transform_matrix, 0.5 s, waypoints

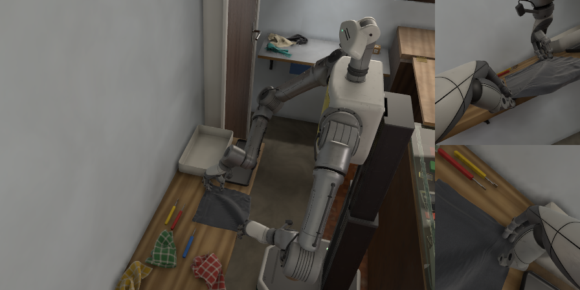R 530 41 20, -14 -1 -99, 99 3 -14, 34, tips 15 26 134, 25 76 136, 7 76 135, -11 76 131. L 346 237 15, 49 -24 -84, -87 0 -50, 0, tips 17 -44 135, 22 -57 136, 8 -52 136, -11 -51 132. Base. Camera 178 1222 1371, 21 -72 -66, -96 -29 1
right matrix: -0.035 0.989 -0.141 0.530 0.999 0.034 -0.008 0.041 -0.003 -0.141 -0.990 0.020; gripper: 0.034; thumb: 0.015 0.026 0.134; index: 0.025 0.076 0.136; middle: 0.007 0.076 0.135; ring: -0.011 0.076 0.131
left matrix: -0.118 -0.865 0.487 0.346 -0.971 -0.002 -0.240 0.237 0.209 -0.502 -0.839 0.015; gripper: 0.000; thumb: 0.017 -0.044 0.135; index: 0.022 -0.057 0.136; middle: 0.008 -0.052 0.136; ring: -0.011 -0.051 0.132
base: 0.000 0.000 0.000

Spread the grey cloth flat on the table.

right matrix: -0.034 0.989 -0.143 0.529 0.999 0.032 -0.010 0.041 -0.005 -0.143 -0.990 0.018; gripper: 0.035; thumb: 0.014 0.026 0.134; index: 0.025 0.079 0.135
left matrix: -0.119 -0.865 0.487 0.346 -0.971 -0.002 -0.240 0.242 0.209 -0.502 -0.840 0.014; thumb: 0.019 -0.067 0.125; index: 0.022 -0.042 0.130; middle: 0.006 -0.048 0.133; ring: -0.011 -0.055 0.132
